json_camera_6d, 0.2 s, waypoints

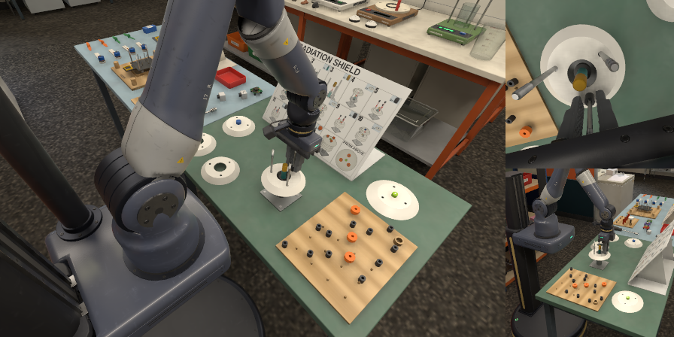R 112 -11 759, -2 70 72, -63 -56 53, 20. Base. Camera 644, 2 -69 -72
{"arm": {"position": [0.112, -0.011, 0.759], "rotation": [-0.774, 0.443, -0.453, -0.633, -0.564, 0.529], "gripper": 0.020}, "base": [0.000, 0.000, 0.000]}

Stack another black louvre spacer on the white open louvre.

{"arm": {"position": [0.113, -0.025, 0.746], "rotation": [-0.774, 0.443, -0.453, -0.633, -0.565, 0.529], "gripper": 0.028}, "base": [0.000, 0.000, 0.000]}
